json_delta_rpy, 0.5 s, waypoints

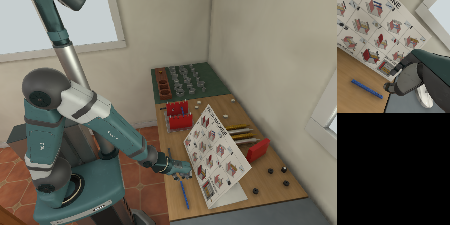R 137 443 161, -1 5 -100, 24 97 5, 13, tips 15 27 124, 15 67 125, 7 44 74. Base. Camera 543 287 865, -75 23 -62, 34 94 -8

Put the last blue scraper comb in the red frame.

{"arm": {"position": {"x": 0.8, "y": 9.2, "z": -60.3}, "rotation": {"roll": -3.2, "pitch": -2.9, "yaw": 4.7}, "grip": 0.08, "thumb": {"thumb_x": -0.1, "thumb_y": 0.5, "thumb_z": 0.6}, "index": {"index_x": 0.6, "index_y": -1.1, "index_z": 0.5}, "middle": {"middle_x": -1.0, "middle_y": 0.0, "middle_z": 0.0}}}
